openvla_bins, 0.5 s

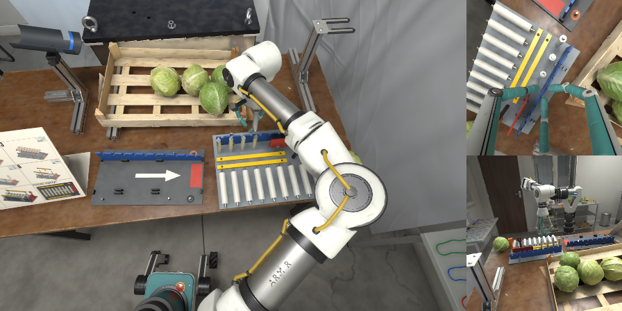R 61 -108 812, -3 42 90, -11 -90 42, 22, tips 0 -18 200, 15 8 199, -15 9 200. Base. Camera 868, 3 -41 -91

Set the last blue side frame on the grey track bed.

159 134 182 128 126 127 32 128 128 128 128 128 128 128 128 128 128 128 128
